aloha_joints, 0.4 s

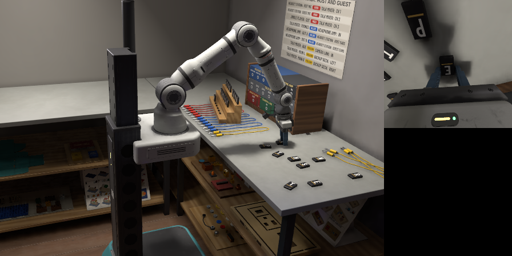R joints 6 47 102 -4 23 15, 629 -61 13, 13 -4 -99, 29 96 0, 36. Torso joints 519. Base. Camera -491 -1542 796, 36 85 -38, 92 -38 3
[0.098, 0.824, 1.779, -0.061, 0.401, 0.256, 0.33, 0.519, 0.000, 0.000, 0.000]

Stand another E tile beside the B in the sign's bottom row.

[0.117, 0.903, 1.570, 0.034, 0.763, 0.157, 0.40, 0.519, 0.000, 0.000, 0.000]
